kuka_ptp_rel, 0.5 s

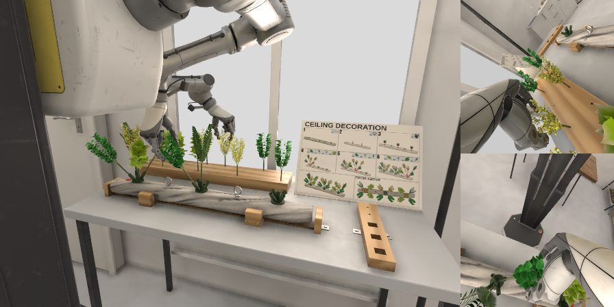R joints 89 20 -97 122 84 -66 -51, 398 65 178, 46 -11 -88, -87 14 -47, 36, tips 13 14 134, 17 84 135, 7 49 68, -11 46 60. L joints 63 20 -48 49 86 -60 -72, 799 53 134, 25 -1 -97, 5 100 0, 31, tips 13 -15 134, 16 -76 136, 7 -47 80, -11 -44 71. Torso joints 888. Base. Camera -272 -426 397, 88 38 -27, 39 -92 0

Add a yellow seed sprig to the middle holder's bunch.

R: PTP_REL {A1 -0.18, A2 -0.54, A3 -0.16, A4 -0.18, A5 -0.36, A6 0.04, A7 0.43}
R: GRIP(37.5)
R: SET_thumb({thumb_x 1.0, thumb_y -9.4, thumb_z 1.2})
R: SET_index({index_x -0.1, index_y 9.3, index_z 0.8})
L: GRIP(13.5)
L: SET_thumb({thumb_x -0.2, thumb_y -8.4, thumb_z -1.1})
L: SET_index({index_x 1.0, index_y 6.3, index_z -2.1})
L: SET_middle({middle_x 0.1, middle_y -0.1, middle_z -5.0})
L: SET_ring({ring_x 0.0, ring_y -0.2, ring_z -4.6})
